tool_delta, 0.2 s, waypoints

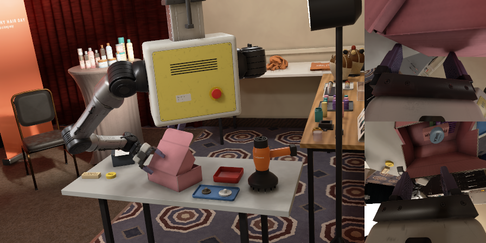R -94 586 1892, -34 89 -31, 68 0 -74, 59. L -200 724 1787, 74 64 -20, 67 -74 10, 87. Base. Camera 830, -3 28 96, 99 11 0

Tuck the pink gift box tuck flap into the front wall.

R513500510500500500501 L500501501500500500500 B500500500
